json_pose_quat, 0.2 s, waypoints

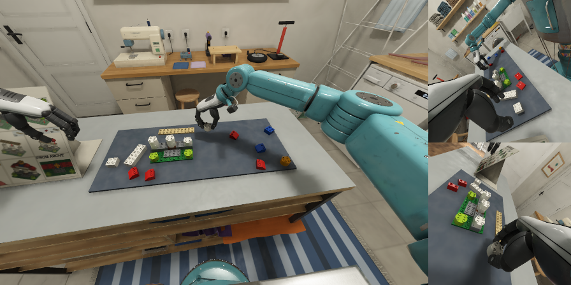R 602 -37 947, 0 -1 -100, 44 90 0, 24, tips 15 27 124, 25 65 125, 6 66 125. L 493 381 1041, -1 0 -100, -18 98 0, 42, tips 15 -18 124, 24 -75 125, 7 -76 126. Base. Head -7 47. Camera 165 -10 1316, 68 -8 -73, -12 -99 0
{"right": {"position": [0.602, -0.037, 0.947], "rotation": [0.001, 0.228, 0.974, -0.003], "gripper": 0.024, "thumb": [0.015, 0.027, 0.124], "index": [0.025, 0.065, 0.125], "middle": [0.006, 0.066, 0.125]}, "left": {"position": [0.493, 0.381, 1.041], "rotation": [0.003, 0.091, -0.996, -0.002], "gripper": 0.042, "thumb": [0.015, -0.018, 0.124], "index": [0.024, -0.075, 0.125], "middle": [0.007, -0.076, 0.126]}, "base": [0.000, 0.000, 0.000], "head": [-0.120, 0.822]}

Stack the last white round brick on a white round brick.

{"right": {"position": [0.567, 0.037, 0.954], "rotation": [0.003, 0.029, 1.000, -0.002], "gripper": 0.010, "thumb": [0.017, 0.052, 0.116], "index": [0.022, 0.053, 0.121], "middle": [0.006, 0.053, 0.120]}, "left": {"rotation": [0.003, 0.092, -0.996, -0.002], "thumb": [0.015, -0.019, 0.124]}, "base": [0.000, 0.001, -0.001], "head": [-0.117, 0.822]}
